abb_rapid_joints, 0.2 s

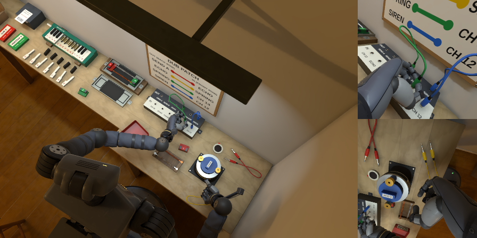R joints -22 32 27 130 64 -97 128, 357 -303 172, 47 78 -42, -17 -38 -91, 12, tips 17 27 106, 17 66 108, 7 43 74, -10 40 66, -21 40 59. L joints 35 6 -73 75 -33 -66 158, 614 -53 87, 69 -53 -49, -63 -78 -3, 1, tips 19 -35 106, 20 -56 107, 7 -45 63, -10 -43 56, -22 -42 51. Torso joints 840. Base. Camera 53 -301 1647, 32 17 -93, 51 -86 2
T_ROB_R: MoveAbsJ [-21.8,31.7,27.4,130.1,64.4,-96.5,127.7], vmax, fine, tool0;
T_ROB_R: g_MoveTo 12.3;
T_ROB_R: Set_thumb [17.3,27.4,106.3];
T_ROB_R: Set_index [17.3,66.2,107.6];
T_ROB_R: Set_middle [6.7,43.3,74.1];
T_ROB_R: Set_ring [-9.6,39.8,66.2];
T_ROB_R: Set_little [-21.1,39.6,59.2];
T_ROB_L: MoveAbsJ [35.3,6.5,-73.4,75.0,-33.4,-65.6,158.3], vmax, fine, tool0;
T_ROB_L: g_MoveTo 0.5;
T_ROB_L: Set_thumb [19.2,-34.9,105.9];
T_ROB_L: Set_index [19.6,-56.1,106.9];
T_ROB_L: Set_middle [6.6,-44.8,63.1];
T_ROB_L: Set_ring [-10.0,-43.0,55.6];
T_ROB_L: Set_little [-22.0,-41.8,51.1];
Set_torso [840.4];
Set_base [0.0,0.0,0.0];

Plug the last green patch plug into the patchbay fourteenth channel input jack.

T_ROB_R: MoveAbsJ [-21.9,31.7,27.5,130.1,64.4,-96.6,127.7], vmax, fine, tool0;
T_ROB_R: g_MoveTo 12.6;
T_ROB_R: Set_thumb [16.7,27.3,106.1];
T_ROB_R: Set_index [17.0,66.1,107.5];
T_ROB_R: Set_middle [6.7,43.3,74.2];
T_ROB_R: Set_ring [-9.6,39.8,66.0];
T_ROB_R: Set_little [-20.9,39.6,59.1];
T_ROB_L: MoveAbsJ [35.3,6.8,-73.1,76.5,-33.0,-66.4,157.3], vmax, fine, tool0;
T_ROB_L: g_MoveTo 0.0;
T_ROB_L: Set_thumb [19.7,-49.7,98.3];
T_ROB_L: Set_index [22.1,-40.8,97.5];
T_ROB_L: Set_middle [6.6,-44.9,63.1];
T_ROB_L: Set_ring [-10.1,-43.2,55.2];
T_ROB_L: Set_little [-21.6,-41.8,51.3];
